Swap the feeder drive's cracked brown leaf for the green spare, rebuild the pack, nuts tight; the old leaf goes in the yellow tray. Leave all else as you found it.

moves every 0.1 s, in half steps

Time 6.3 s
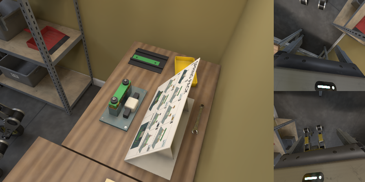C551 R335656366500600500491500400110e302634311 L346649443500600500510500600110e323627503

hold
R500500494 L499500487
R499500487 L496500466e498478480
R498500484 L495500444e493462465
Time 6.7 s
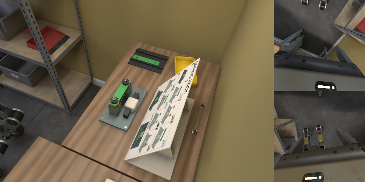C551 R335656364500600500491500400110e302635310 L345649438500600500510500600110e323625501

L492498430e491454449
L493500422e490456440
L493500422e496468436
L493500432e502482442
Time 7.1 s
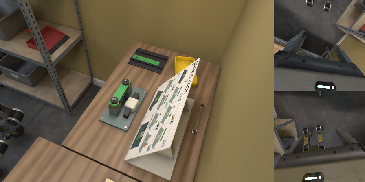C551 R335656364500600500491500400110e301635309 L343649422500600501510499600110e322616489

L495500448
L499500471
L500500489
hold
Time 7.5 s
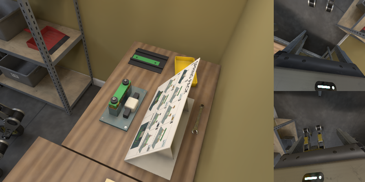C551 R335656364500600500491500400110e301635309 L343649416500600500510500600110e322615482

hold
hold
B502500501
B508500504
B517500508
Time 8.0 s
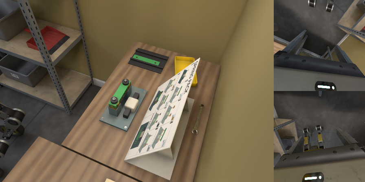C551 R337656364501600500491500400110e303635310 L345648417500600500509500600110e323615482

B526500512
B533501515
B540501518
B547501522
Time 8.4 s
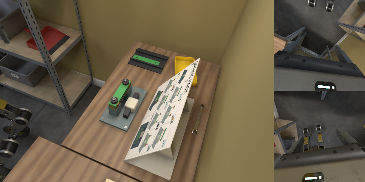C551 R355656368500600500496500400110e321635311 L360648421500600500504500600110e334615485

B553501525
B558501527
B563501529
B566502531
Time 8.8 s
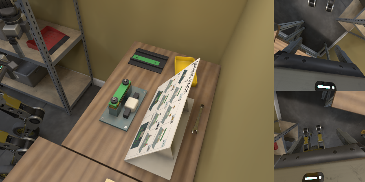C551 R385656375500600500505500400110e355635316 L386649429500600500496500600110e353615490

B569502532
R501500503 B570502532
B570502532
B570502532
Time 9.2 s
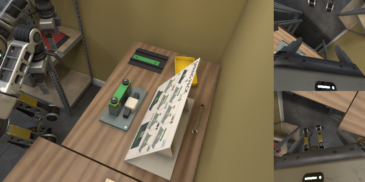C551 R419656388500600500515500401110e395635326 L415649441500600500486500599110e376615499

B569502532
B566502531
B562502529
B558502527
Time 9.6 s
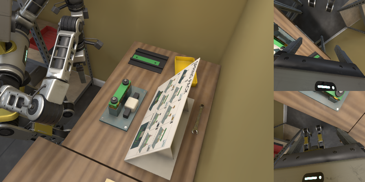C551 R450656403500600500524500403110e432635339 L441649455500600500477500597110e397615509

R498500499 B552501525
B546501522
B540501518
B533501515
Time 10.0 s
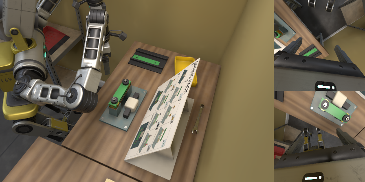C551 R470657414500600500530500405110e458635350 L457649466500600500471500596110e411615518

B525500512
B517500508
B508500504
B502500497
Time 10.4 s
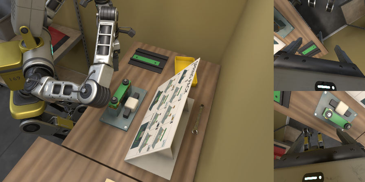C551 R476657418500600500532500405110e467635355 L463649470500600500469500595110e417615521

B501500487
B503500475
R501500498 L503502499 B505500463
L501500498 B506499452
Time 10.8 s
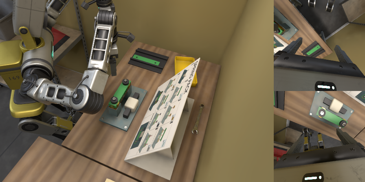C551 R475656410500600500523500403110e463635349 L467649462500600500477500597110e424615518

R499500497 B507499442
B508500434
R501500498 L501500498 B509500429
B509499425
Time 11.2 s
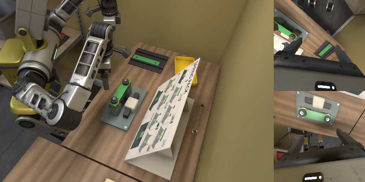C551 R472656390500600500503500400110e448635334 L474649443500600500498500600110e443615508

B509499424
B509500424
B508500427
B508499432
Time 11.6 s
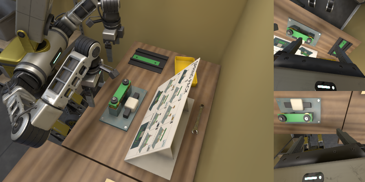C551 R464656370500600500480500402110e427635321 L478649421500600500520500598110e462615491

B507499440
B506500448
B505500458
R501500503 B504500470
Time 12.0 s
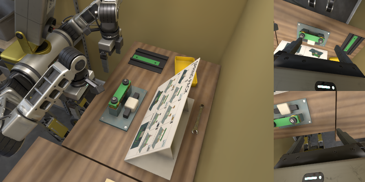C551 R456656358500600500466500406110e411635314 L477649407500600500534500594110e473615477

B502500482
L501500503
L500500504
hold
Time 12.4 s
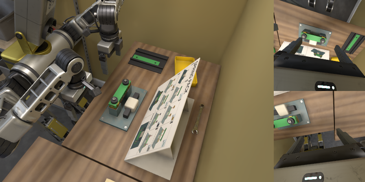C551 R455656357500600500464500407110e408635313 L477649405500600500536500593110e475615474

hold
R500500500
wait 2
R500498500 L500498500
R500486500e500486500 L500486500e500486500
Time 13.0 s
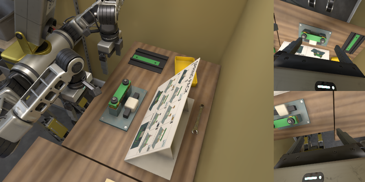C551 R455656357500600500464500407110e408635313 L477648405500600500536500593110e475615474

R500470500e500470500 L500470500e500470500
R500456500e500458500 L500456500e500458500
R500452500e499454502 L500452500e498456499
R500454500e499454502 L500452500e498456499
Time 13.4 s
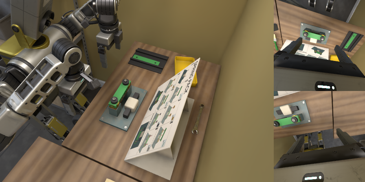C551 R455646357500600500464500407110e408627314 L477638405500600500536500593110e474607474

R500462500e501462498 L500462500e502460501
R500478500e499474497 L500478500e504470502
R500494500
hold
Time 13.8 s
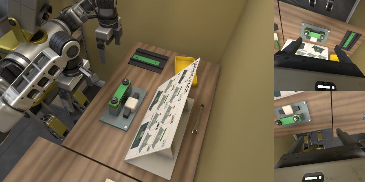C551 R455643357500600500464500407110e408621313 L477635405500600500536500593110e475601474

hold
hold
hold
R491510494500494500460e487498495 L510522502500500500460
R481524488500488500460e469500485 L520548504500502500460
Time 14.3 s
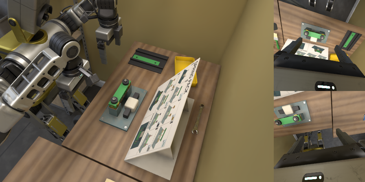C551 R454643357500600500466500406092e407621313 L478636406500600500536500593108e475601475

R472540480500480500460e451506478 L529574508500502500460
R465552475500474500460e441508476 L537588511500502500460
R461556473500472500473e439516475 L539592511500504500460
R463552474500474500500 L537588511500504500487
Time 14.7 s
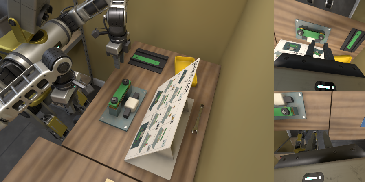C551 R447654352500600500483500401025e395623308 L485654407500600500538500592029e481610479

R470542479500480500500 L529570509
R480530485500486500500 L521548506
R490514494500492500500 L511524505
R496504498 L504508502
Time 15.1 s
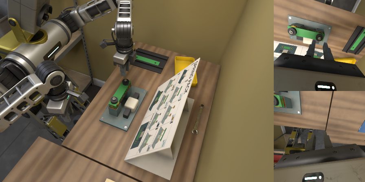C551 R442661348501600500495500400025e389628305 L490665409500600500539500592026e485615481

hold
hold
hold
L501516498
L501534498500502500500
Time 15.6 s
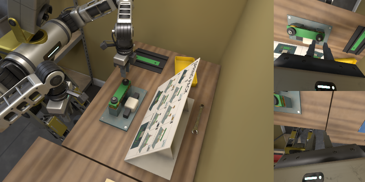C551 R442661348500600500495500400025e389628305 L490668409500600500539500592026e485616481

L500544500
L500544500
L500540500e504510502
L500536500
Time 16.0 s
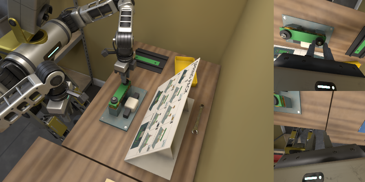C551 R442661348500600500494500400025e389628305 L490677409500600500540500592026e486620481

L500520500
L500506500500500500474
L500500500
hold
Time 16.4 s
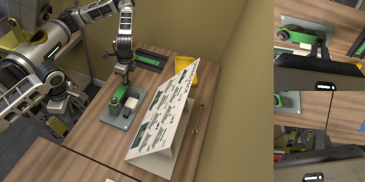C551 R442661348500600500494500400025e389628305 L490679409500600500540500592012e487620481

hold
L500500500500492500500
L500500500500452500500
L500500500500408500500
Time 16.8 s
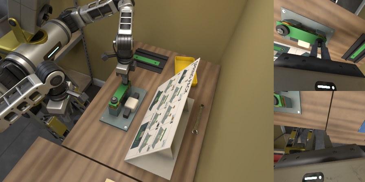C551 R442661348500600500494500400025e389628305 L490679409500600500526500597012e486620481

L501500498500386500500e490476498
L501500498498384499500
L501500498498384499500
L501500498500384500500e487474495
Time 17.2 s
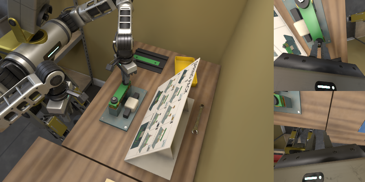C551 R442661348500600500494500400025e389628305 L490679409500600500435500576012e484615480

L501500498500382500500
L501500498500382500500
L501500498498384499500e483472493
L501500498498384499500
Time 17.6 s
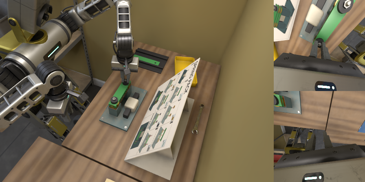C551 R442661349500600500494500400025e389628305 L490679409500600500400500499012e481609479

L501500498500384500500
L501500498500384500500
L501500498500384500500e476468486
L501500498500384500500
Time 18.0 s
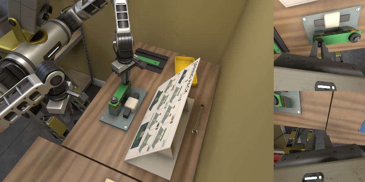C551 R442661348500600500494500400025e389628305 L490679409500600500437500422012e477603477

L501500498501382498500
L501500498501382498500e483480489
L501500498500384500500e493490495
L501500498500384500500e498498499
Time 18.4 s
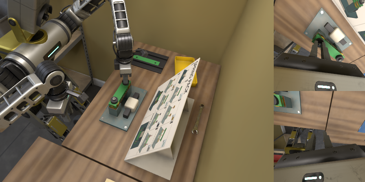C551 R442660348500600500494500400025e389628305 L490679409500600500520500402012e473599475

L501500498500384500500e500500500
L501500498500384500500e502502501
L501500498498384499500
L501500498498392499500
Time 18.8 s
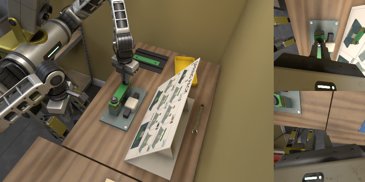C551 R442660349500600500494500400025e389628305 L490679409500600500587500451012e473598474

L501500498500432500500
L501500498500476500500
L501500498500496500500
hold
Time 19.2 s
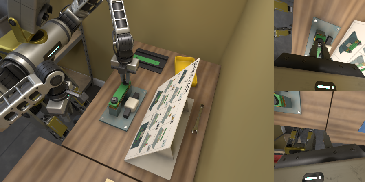C551 R442660348500600500494500400025e389628305 L490679409500600500596500471012e470596472

L501500498500502500514
L501500498500502500509
L500500500
hold
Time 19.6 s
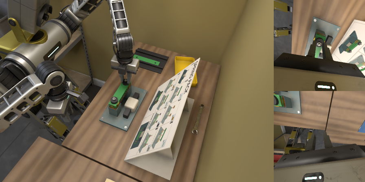C551 R442661348500600500494500400025e389628305 L490679408500600500595500470021e470596472

L499500502500508500500
L500500500500548500500
L500500500500592500500
L500500500500612500500
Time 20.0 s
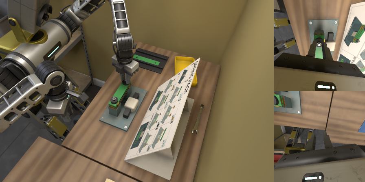C551 R442661348500600500494500400025e389628305 L490678408500600500579500439021e473599474

L499500502500616500500
L500500500500616500500
L500502500500616500500
L502502501500616500500
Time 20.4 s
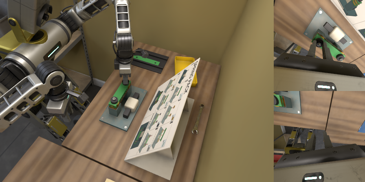C551 R442661348500600500494500400025e389628305 L490679409500600500493500400021e479606478

L500500500500616500500
L500500500500616500500e513522505
L500500500501616498500
L500500500500616500500
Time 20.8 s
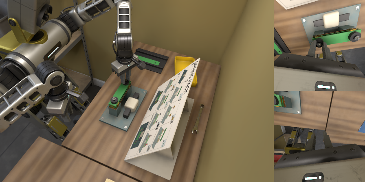C551 R442661348500600500494500400025e389628305 L490679409500600500426500433021e482612479

L500500500500616500500
L500500500500616500500
L500500500500616500500e509518504
L500500500500616500500
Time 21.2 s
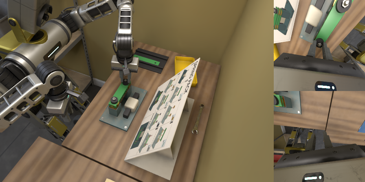C551 R442660348500600500495500400025e389628305 L490678409500600500403500524021e485617481

L500500500500616500500
L500502500500616500500
L500502500500616500500e506518500
L500500500500616500500
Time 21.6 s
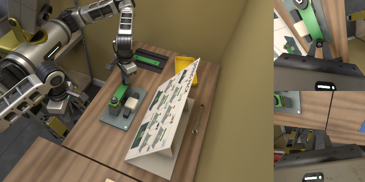C551 R442661348500600500494500400025e389628305 L490679409500600500456500590021e487622481

L500498500500616500500
L500500500500616500500
L500502500500616500500e505514498
L500500500501616498500
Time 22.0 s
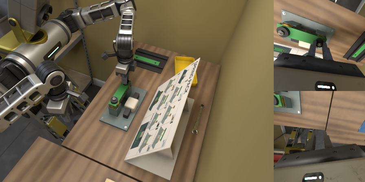C551 R442660348500600500495500400025e389628305 L490679409500600500540500591021e489626481

L500500500501608498500
L500500500500568500500
L500500500500524500479
hold
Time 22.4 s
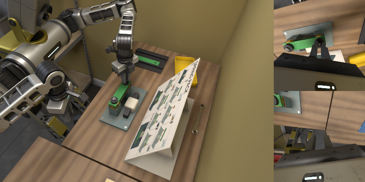C551 R442661348500600500494500400025e389628305 L490679409500600499574500567012e489628481

hold
hold
L500500500502492501500
L500500500500452500500
L500500500500408500500e495482502
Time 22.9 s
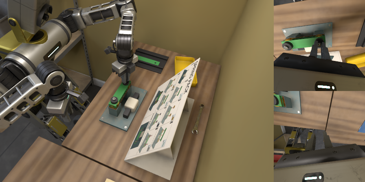C551 R442661348500600500494500400025e389628305 L490679409500600500563500578012e489628481

L500500500500388500500
L500500500500384500500
L498500499500384500500
L498500499500384500500e492478499
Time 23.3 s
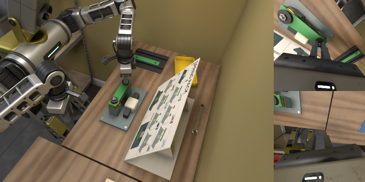C551 R442661348500600500494500400025e389628305 L490678409500600500482500598012e488624481

L499500497500384500500
L499500497498384499500
L499500497498384499500
L499500497497384501500e489476500
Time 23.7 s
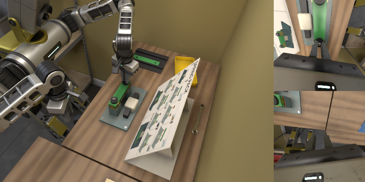C551 R442661349500600500494500400025e389628305 L490678409500600500413500550012e486620481

L499500497497384501500
L501500498500384500500
L501500498500384500500
L501500498500384500500e487472495
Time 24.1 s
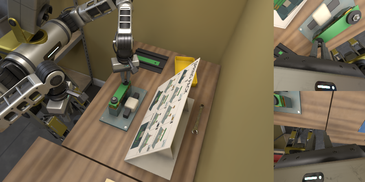C551 R442660348500600500494500400025e389628305 L490678409500600500406500465012e484615480

L502500496498384499500
L502500496498384499500
L501500498500384500500
L501500498500384500500e480470490
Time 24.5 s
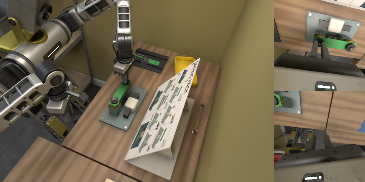C551 R442661348500600500494500400025e389628305 L490678409500600500466500406012e481609479

L501500498500384500500
L501500498500384500500
L501500498500384500500
L501500498500384500500
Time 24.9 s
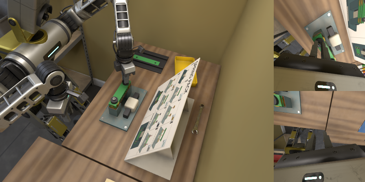C551 R442661348500600500494500400025e389628305 L490678409500600500550500414012e477603477

L501500498500384500500e469466481
L501500498500392500500
L501500498500432500500
hold
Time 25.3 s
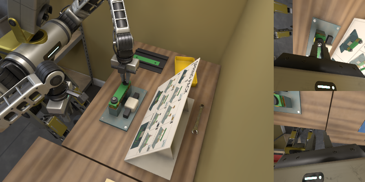C551 R442661348500600500494500400025e389628305 L490678409500600500594500466012e471597473

hold
L500500500500500500500
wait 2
L501500498500502500515
L501500498500502500509
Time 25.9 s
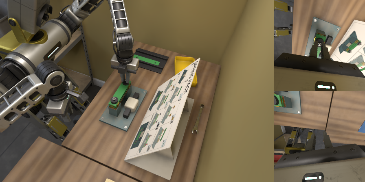C551 R442660348500600500494500400025e389628305 L490678409500600500595500470014e471597473

hold
hold
L499500502500508500500
L499500502500548500500
